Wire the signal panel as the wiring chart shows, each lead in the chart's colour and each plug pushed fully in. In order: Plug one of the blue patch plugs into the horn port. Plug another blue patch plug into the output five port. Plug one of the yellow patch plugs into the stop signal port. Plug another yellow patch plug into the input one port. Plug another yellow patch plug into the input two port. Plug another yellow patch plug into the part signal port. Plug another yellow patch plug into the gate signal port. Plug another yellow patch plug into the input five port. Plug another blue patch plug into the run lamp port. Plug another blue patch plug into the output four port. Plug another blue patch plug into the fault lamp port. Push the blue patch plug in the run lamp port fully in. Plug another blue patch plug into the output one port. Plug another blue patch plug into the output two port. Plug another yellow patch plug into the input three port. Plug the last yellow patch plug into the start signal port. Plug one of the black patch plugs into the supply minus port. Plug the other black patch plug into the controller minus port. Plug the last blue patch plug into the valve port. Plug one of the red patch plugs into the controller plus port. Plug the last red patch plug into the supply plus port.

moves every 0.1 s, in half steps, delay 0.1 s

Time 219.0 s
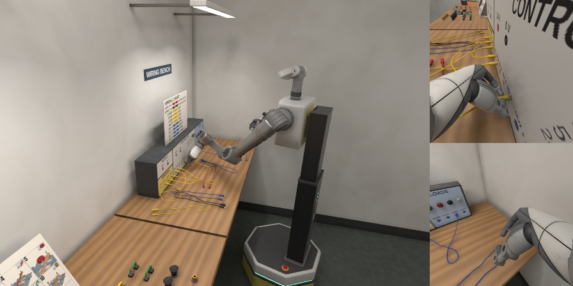C521 R583682798445580475459500591012t516531623i518571624m507547580r489543571e708652772 L450715705447580527521482596000t518461621i520440623m507451568r489453560e531673645

Lt502475489
Lt502475488
Lt502475488
Lt502475488
Lt501481492i503517490
L494498500t500493498i501506497
L498498499t500501500i500500501
L499498497i500499500
Lt500501500
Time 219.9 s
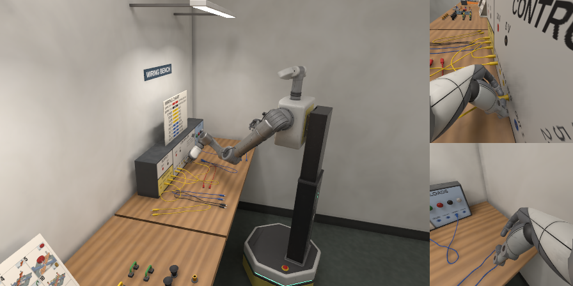C521 R582682798445580475459500591012t516531623i518571624m507547580r489543571e708652772 L450715705447580527521482596002t517463622i520439623m507451568r489453560e531673644

L501496498t500501500i500499499
L504490495t500503500i500497500
L510472491t499507500i499491500m500501504r500501503
L518454487m500501506r500501506
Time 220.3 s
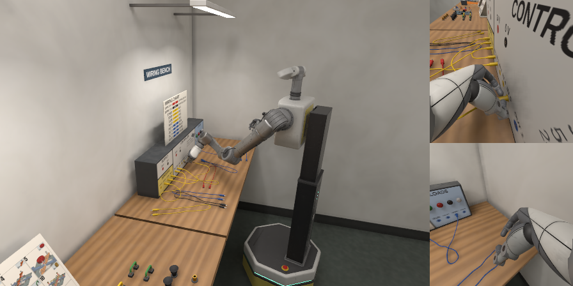C521 R582682798445580475459500591012t516531623i518571624m507547580r489543571e708652772 L451712704447580527521482596007t517466622i519435623m507452569r489454561e531674643

L541446481497506501500t500503501m499500506r500501506e502514471
L565446475497516501500i499499501m499500507r500501506e510526450
L577452460497530503500m500500506r500502505e521540422
L578460440495542502500i499500500m500501505e538552405
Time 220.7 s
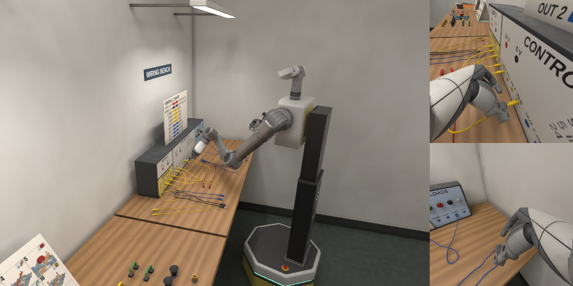C521 R583682798445580475459500591012t516531623i518571624m507547580r489543571e708652772 L463700699449580532534484593012t516469622i518429624m507453578r489456569e533680631

L562468414492548504500m500500502r500501502
L538472397494548504500m500500501
L523474387494548504500
L516474382496548505500e511484327
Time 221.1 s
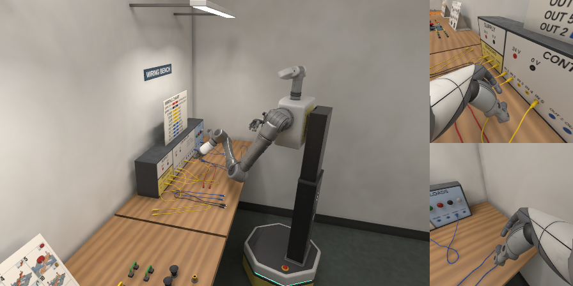C521 R583682798445580475459500591012t516531623i518571624m507547580r489543571e708652772 L473694679461580545565490575012t516469622i518429623m507453580r489457571e539686601

L514474383496548505500e514464320
L516474384496548505500e526446317
L516474384498548506500e536426317
L516474384500548506500e546402319
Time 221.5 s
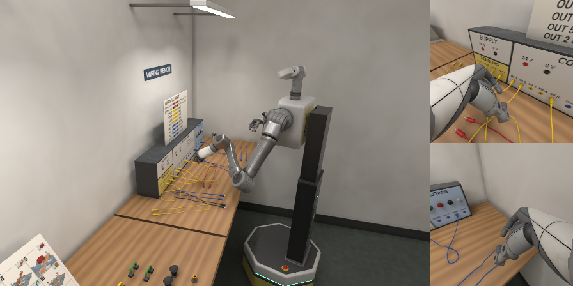C521 R583682797445580475459500591012t516531623i518571624m507547580r489543571e708652772 L477688654476581554588494547012t516469622i518429623m507453580r489457571e544675561

L516474384500550506500
L514472388500548506500e556350344
L511476408500538506500e543356384
L508482433500528504500
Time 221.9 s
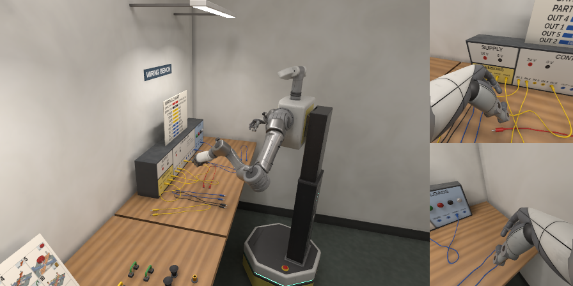C521 R583682797445580475459500591012t516531623i518571624m507547580r489543571e708652772 L481683631492580559599499515012t516469622i518429623m507453580r489457571e555645529

L505490463501516503500
hold
hold
hold
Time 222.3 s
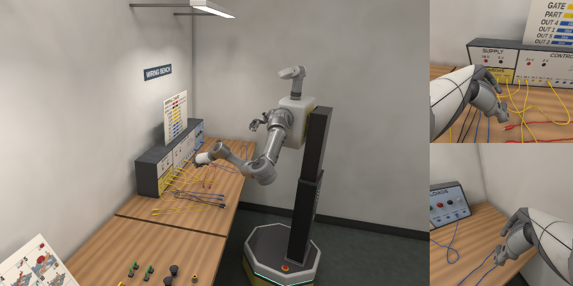C521 R582682798445580475459500591012t516531623i518571624m507547580r489543571e708652772 L481682627495580560600500507012t516469622i518429623m507453580r489457571e557638524

B500501501
B499508507
B497521519
B494535531
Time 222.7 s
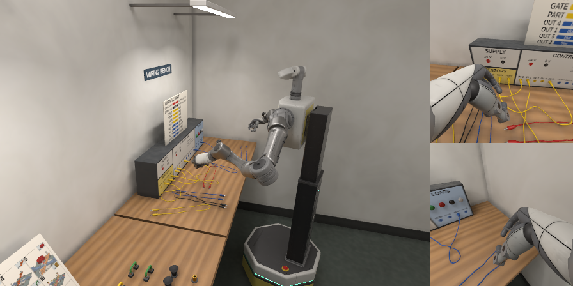C521 R577683793446579473457501590012t516531623i518571624m507547580r489543571e703652770 L481681620493580559599501510012t516469622i518429623m507453580r489457571e559638518

B492546541
B491553547
B490556549
B490554548
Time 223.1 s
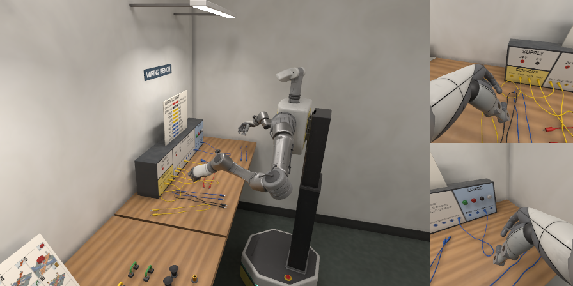C521 R547682756451580466443500582012t516531623i518571624m507547580r489543571e679652757 L479682570485580558597500526012t516469622i518429623m507453580r489457571e571638487

B492548543
B494538534
B496525523
B498511510
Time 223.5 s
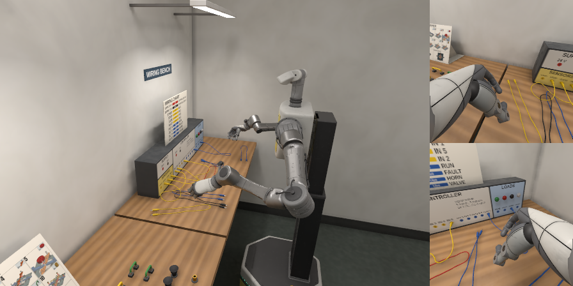C521 R533681733454580462436500577012t516531623i518571624m507547580r489543571e662652745 L482682542479580557594500534012t516469622i518429623m507453580r489457571e582638466

hold
hold
hold
hold
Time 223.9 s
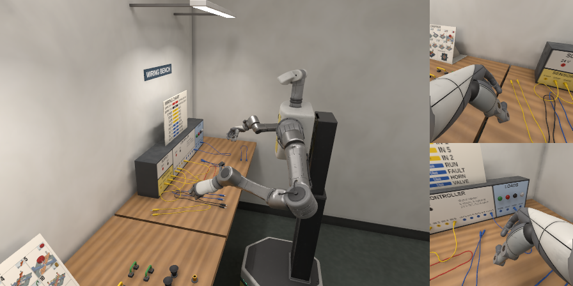C521 R533682735454580461436500577012t516531623i518571624m507547580r489543571e661652744 L482682544479580556594500534012t516469622i518429623m507453580r489457571e583638465

hold
hold
hold
hold
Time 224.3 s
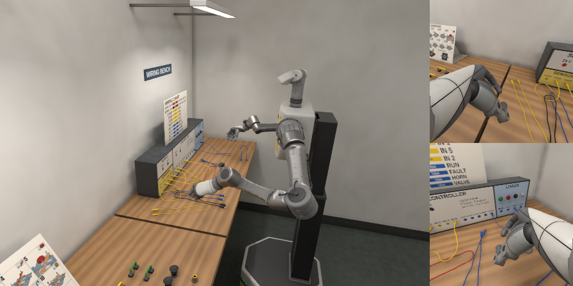C521 R533682734454580462436500577012t516531623i518571624m507547580r489543571e661652744 L482682543479580556594500534012t516469622i518429623m507453580r489457571e583638465

R482508496500512500500
R461518490500526500500
R442528483500536500500
R429536478500546500500
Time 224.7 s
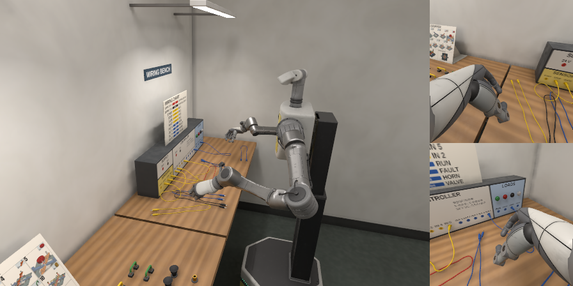C521 R523687733447580472454500589012t516531623i518571624m507547580r489543571e650667738 L482682543479580556594500534012t516469622i518429623m507453580r489457571e583638465

R419540476500552500500
R412542473502556501500e357592415
R410544473502558501500e352572411
R412548473500558500500e356552406
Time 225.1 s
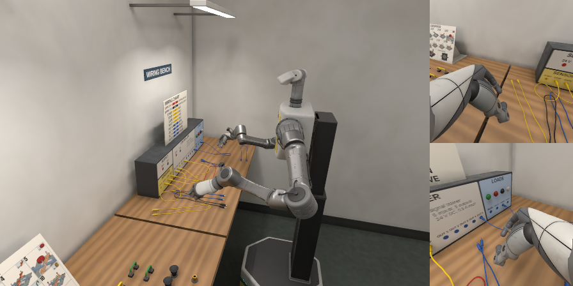C521 R503697729440580496494501600012t516531623i518571624m507547580r489543571e621687720 L482682543479580556594500534012t516469622i518429623m507453580r489457571e583638465

R420562474500558500500e370536402
R434572477503556499500e388522407
R459572485503546499500e420512428
R482566491502532501500e455506449
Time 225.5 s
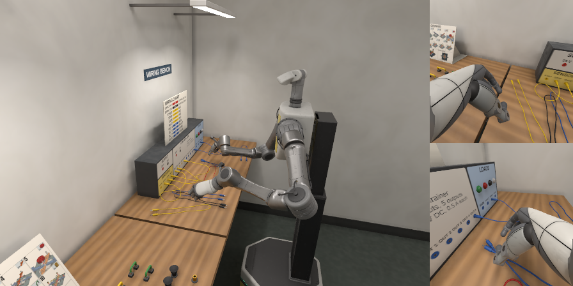C521 R491710726442580517528500596012t516531623i518571624m507547580r489543571e598692701 L481682543479580556594500534012t516469622i518429623m507453580r489457571e583638465

R496552499499518502500e481504471
R504532501
R504516501
hold
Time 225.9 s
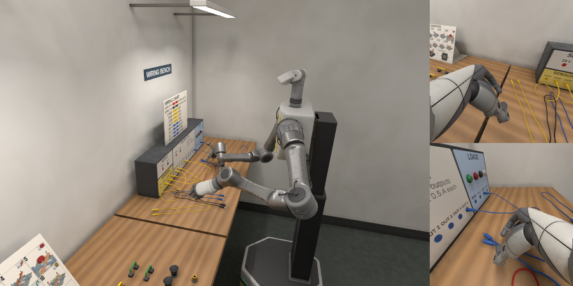C521 R491718725443580521536500593012t516531623i518571624m507547580r489543571e596693697 L482682543479580556594500534012t516469622i518429623m507453580r489457571e583638465

hold
hold
hold
R486500510500502500500
R468502516500506500500
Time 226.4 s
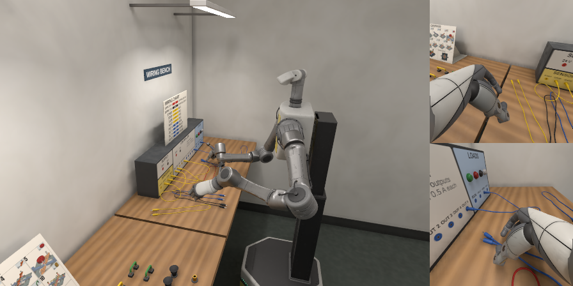C521 R489719726444580522536500593012t516531623i518571624m507547580r489543571e594693697 L482682543479580556594500534012t516469622i518429623m507453580r489457571e583638465

R457502518500508500500
R452502520500508500500
R449504522500506500500
R452508520500506500500e442472502
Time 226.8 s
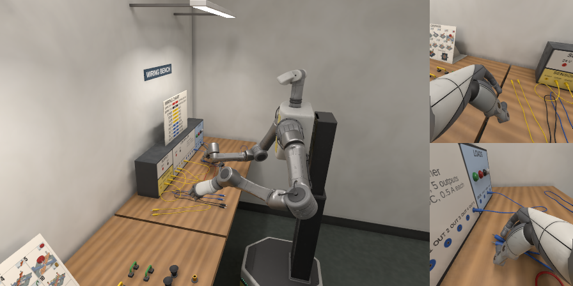C521 R477720731445580525542500591012t516531623i518571624m507547580r489543571e582689696 L482682543479580556594500534012t516469622i518429623m507453580r489457571e583638465

R469516514
R486522508500502500500
R499524504
R501520503
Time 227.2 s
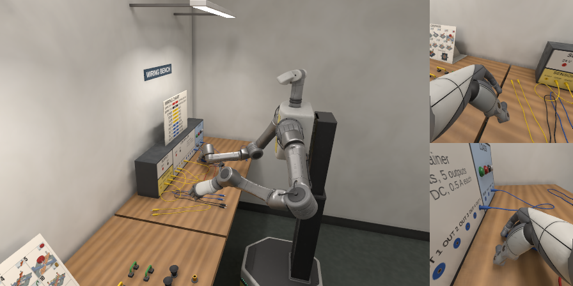C521 R474725733446580526544500590012t516531623i518571624m507547580r489543571e577686696 L482682543479580556594500534012t516469622i518429623m507453580r489457571e583638465

R507512503
R515506506
R521506512i499501501
R524504515i499502501
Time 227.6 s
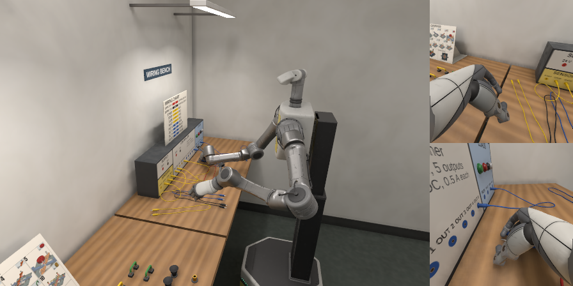C521 R476726734446580526543499590012t516531623i518570624m507547580r489543571e579687696 L482682543479580556594500534012t516469622i518429623m507453580r489457571e583638465

R525502507i499502501
R525500496
R524500488
R521500484
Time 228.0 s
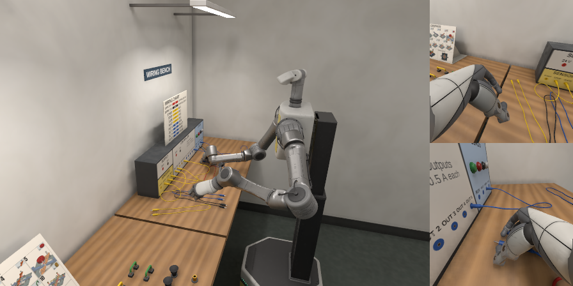C521 R481726733446580526543500590012t516531623i518571624m507547580r489543571e584689696 L482682543479580556594500534012t516469622i518429623m507453580r489457571e583638465

R512502490
R506502496
Ri500499499
R502502501
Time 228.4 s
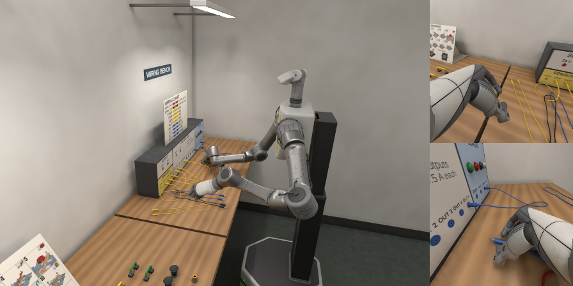C521 R482727732446580526543500590012t516531622i518571624m507547580r489543571e585690696 L482682543479580556594500534012t516469622i518429623m507453580r489457571e583638465

Rt500502500i500497500
Rt501505500i501495500
Rt501505500
Rt501505500i501494500
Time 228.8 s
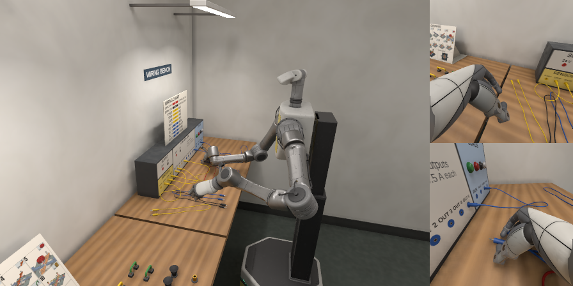C521 R482727732446580526543500590006t517535622i519568624m507547580r489543571e585690696 L482682543479580556594500534012t516469622i518429623m507453580r489457571e583638465

Rt501505500i500495500
Rt501505500i500495500
Rt501505500i500494500
Rt500503499i500496498
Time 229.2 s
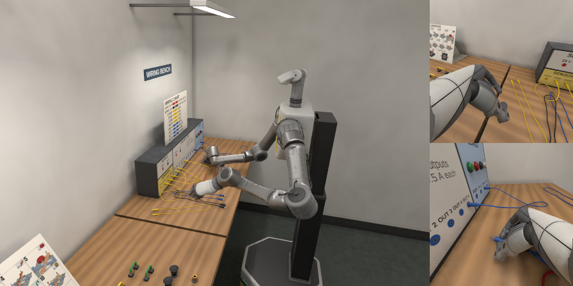C521 R482727732446580526543500590000t518539623i519564625m507547580r489543571e585690696 L482682543479580556594500534012t516469622i518429623m507453580r489457571e583638465

Rt500507497i501492496m500500497r500501498
Rt501511495i502489493r500500497
Rt501512495i502489494m500500496r500500497
Rt501512496i502489495m500500497r500500497
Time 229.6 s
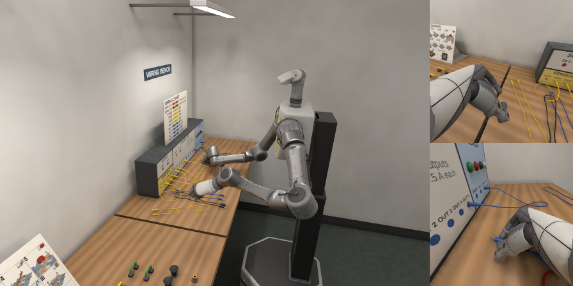C521 R482727732446580526543500590000t518540622i519562623m507547577r489544568e585690696 L482682543479580556594500534012t516469622i518429623m507453580r489457571e583638465

Rt501512496m500500497r500500497
Rt501512496m500500497r500500497
Rt501511496m500500497r500501497
Rt501511496m500500497r500501497
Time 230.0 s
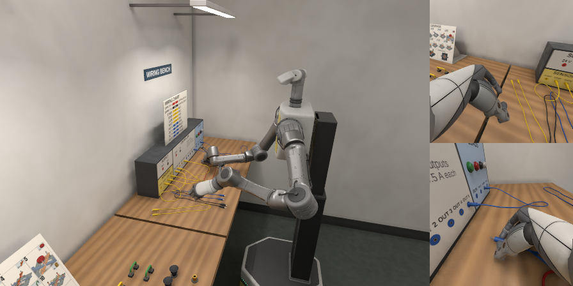C521 R482727731446580526543500590000t518540622i519562624m507547573r489544564e585690696 L482682543479580556594500534012t516469622i518429623m507453580r489457571e583638465

Rt501511496m500500497r500501497
Rt500511496m500500497r500501497
Rt500511496m500501497
Rt500511496r500501499
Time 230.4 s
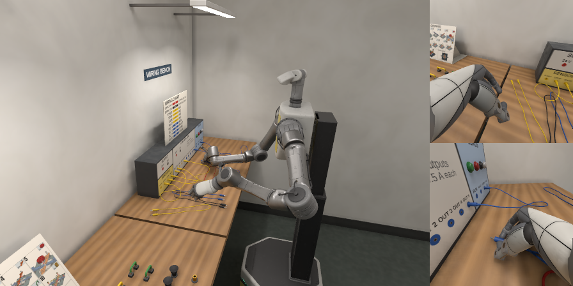C521 R482727731446580526543500590000t518540622i519562624m507548568r489546561e585690696 L482682543479580556594500534012t516469622i518429623m507453580r489457571e583638465

Rt500511496r500501499
Rt500511496
R502490501t500511496
R502476501t500511496
R503456503t500510496i502490495e497496514
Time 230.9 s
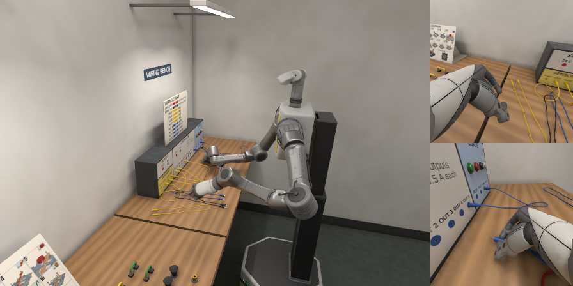C521 R482725731446580526543500590000t518540622i519562624m507548568r489546560e585690696 L482682543479580556594500534012t516469622i518429623m507453580r489457571e583638465

R503440510497498501500t500506498i501494497
R504426529493494502500t500505498i501494498
R508424552490492503500t500505498i501495498
R514448578490492503500t500505498r500500501e514484554
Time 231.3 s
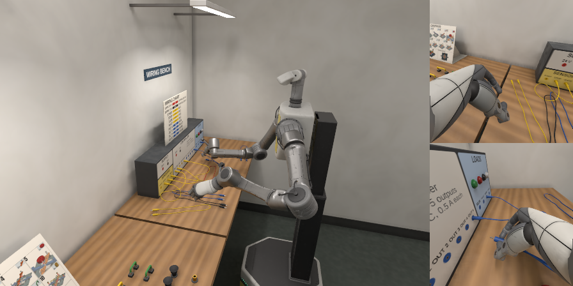C521 R483708739444580519539505592000t518540622i519563624m507548568r489546560e586688702 L482682543479580556594500534012t516469622i518429623m507453580r489457571e583638465

R517474598489492502500t500505498m500500501e520480561
R516490606489492502500t500505498e523480560
R514500606489490502500t500507498i501493497e519478556
R502510603490492503500t500508497i501492496e506474551
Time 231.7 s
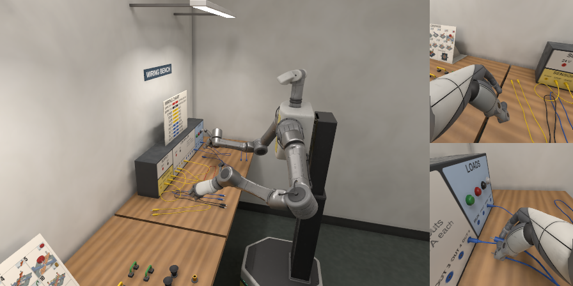C521 R485707762442581508533514594000t518540622i519563624m507548569r489546561e591684715 L482682543479580556594500534012t516469622i518429623m507453580r489457571e583638465

R488518596492494504500t500509497i502491496m500500499
R472524570495496502500t500510496i502490495
R464526540t500511496i502489495r500500499
R467522520t500512496i502488494
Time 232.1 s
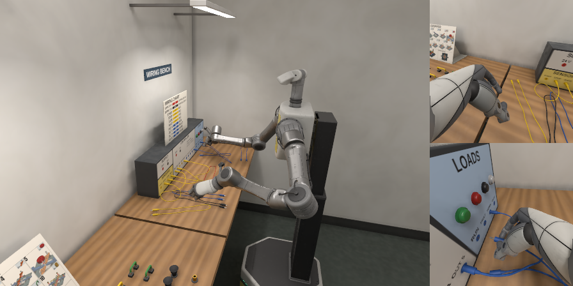C521 R480712774441581504530518594000t518540622i519562624m507548568r489546561e585678721 L482682543479580556594500534012t516469622i518429623m507453580r489457571e583638465

R478514507t500512496
R489508502t500511496
R496504500t500509496i501490495
Rt499506498i500494497
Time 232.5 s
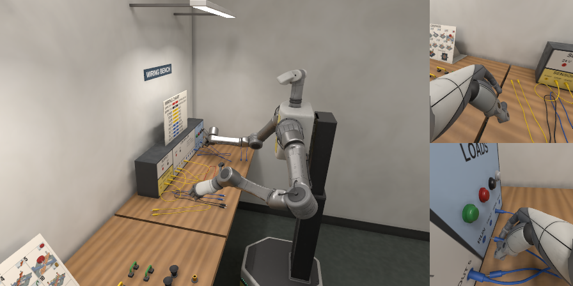C521 R476714776441580504530517594000t518540622i519562624m507548568r489546560e582677720 L482682543479580556594500534012t516469622i518429623m507453580r489457571e583638465

R500500500t499505499i500495498
Rt499505499i501495498r500500501
Rt499505498m500500501
Rt499506497
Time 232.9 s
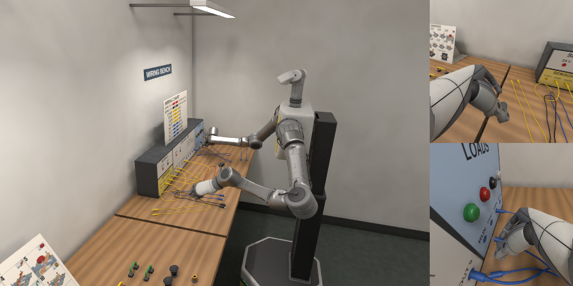C521 R476715776441580504530517594000t518540623i519563624m507548568r489546561e581677720 L482682543479580556594500534012t516469622i518429623m507453580r489457571e583638465

Rt499506498
Rt499505498
R500498500499496497500t499505498
R498498499500492496500t499505498
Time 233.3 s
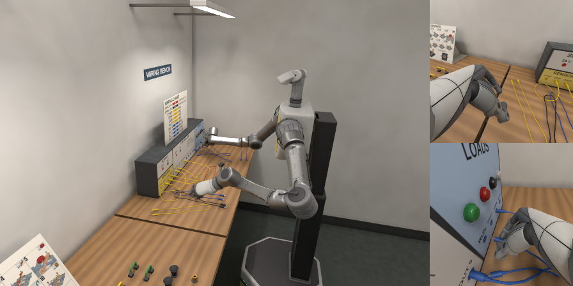C521 R475715775441581503529517594000t518540622i519563624m507548569r489546561e581676720 L482682543479580556594500534012t516469622i518429623m507453580r489457571e583638465

R496498499498490495500t499506498
R494496500498488495500t499506498
R494496500t499505498
R493496502t499505498
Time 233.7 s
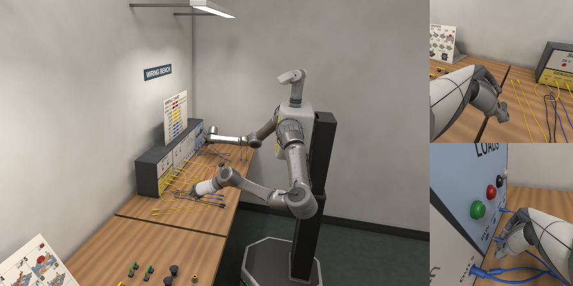C521 R474715775444583499523517596000t518540622i519563624m507548569r489546561e580675722 L482682543479580556594500534012t516469622i518429623m507453580r489457571e583638465

R493498502t499505498
R495498502t499506498
Rt499506498
Rt499505498i501494497
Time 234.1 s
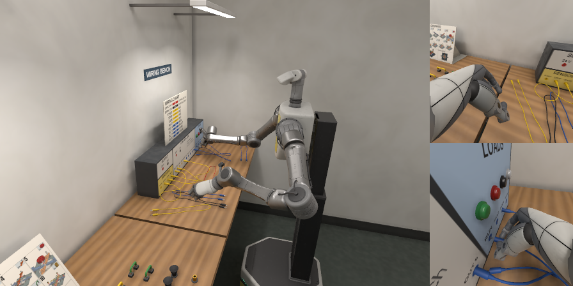C521 R472714775444583499523517596000t518540622i519563624m507548569r489546561e578674721 L482682543479580556594500534012t516469622i518429623m507453580r489457571e583638465

R502498501t499505498
R499498502t499505498
Rt499506498
Rt499506499
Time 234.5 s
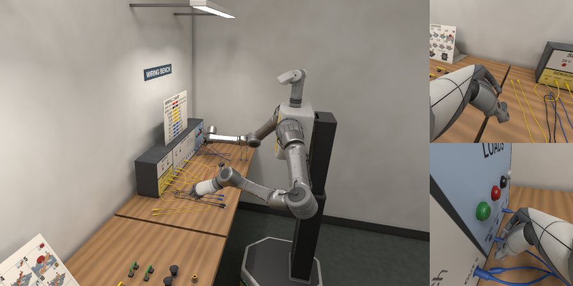C521 R472714776444583499523517596000t518539622i519563624m507548569r489546561e578674721 L482682543479580556594500534012t516469622i518429623m507453580r489457571e583638465

Rt499506499
Rt499506498
Rt499506498
Rt499506498
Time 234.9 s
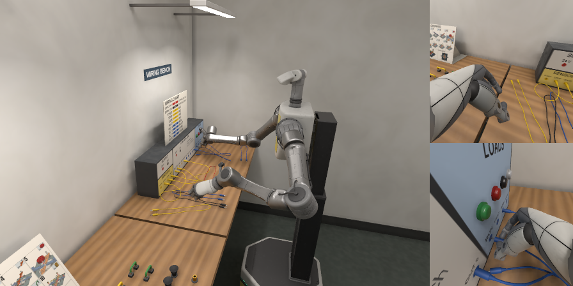C521 R472714776444583499523517596000t518539623i519563624m507548569r489546561e578674721 L482682543479580556594500534012t516469622i518429623m507453580r489457571e583638465

Rt499506498
Rt499506498
Rt499506497
R500496500t499510496i502490495
Rt499513495i502488494
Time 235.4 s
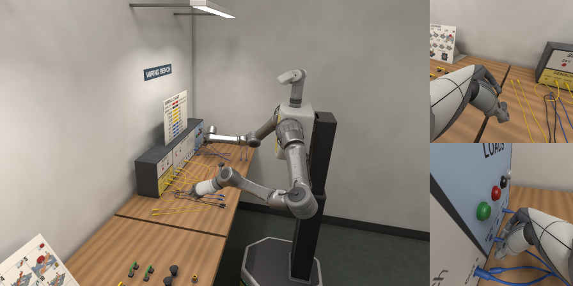C521 R472714776444583499523517596000t518540622i519562624m507548569r489546561e578674721 L482682543479580556594500534012t516469622i518429623m507453580r489457571e583638465

R499498502t499512495
R497500501t499512495m500500499
R493498502t499512496
R490498503t500514495i503486493
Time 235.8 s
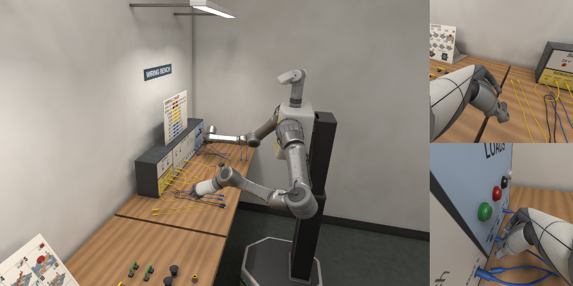C521 R471714776444583499523517596000t518540622i519562623m507548568r489546561e577673721 L482682543479580556594500534012t516469622i518429623m507453580r489457571e583638465

R488498504t500517493i504483491
R486498503t500519491i504481489r500500499
R487498501t501522490i505479487
R489498502t501524488i505477485
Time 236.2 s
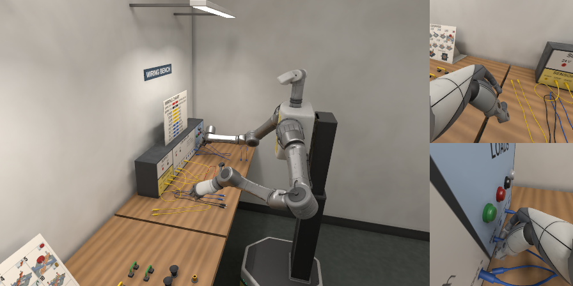C521 R469714776444583499523517596000t518541622i519561623m507548568r489546560e575672721 L482682543479580556594500534012t516469622i518429623m507453580r489457571e583638465

Rt501525488i505476485
Rt501526487
Rt501526488
Rt501526487
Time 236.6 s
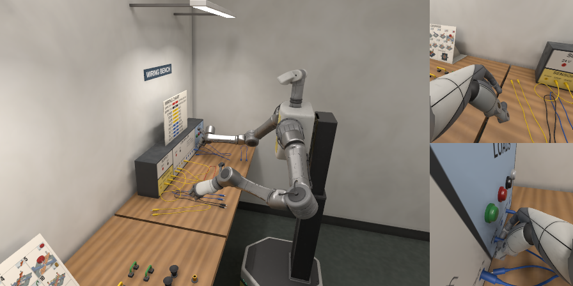C521 R469714776444583499524517596000t518541622i519561623m507548568r489546560e574672721 L482682543479580556594500534012t516469622i518429623m507453580r489457571e583638465

Rt501526487
R493496502500498500500t501526487
Rt501526487i505477485
Rt501526487
Rt501522490i504480488
R497496501t500510497i502491496
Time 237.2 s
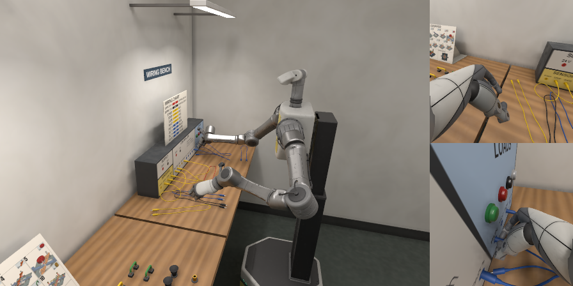C521 R469714776444583498523517596000t518541622i519561623m507548568r489546560e574672721 L482682543479580556594500534012t516469622i518429623m507453580r489457571e583638465

R500496500t500499500i500500501
R501498498i500501500
R503498499
R503496499t500499500i500500499
